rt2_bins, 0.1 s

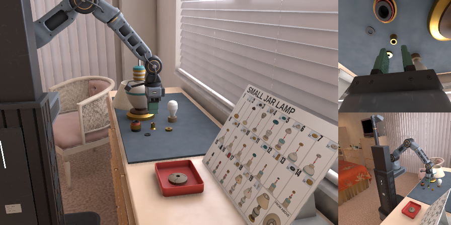R 83 -486 96, 2 1 -100, 100 4 2, 31. Base. Camera -1107 -350 498, 93 -16 -33, -17 -99 0

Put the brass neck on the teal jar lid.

0 128 128 123 128 128 129 171 128 128 128
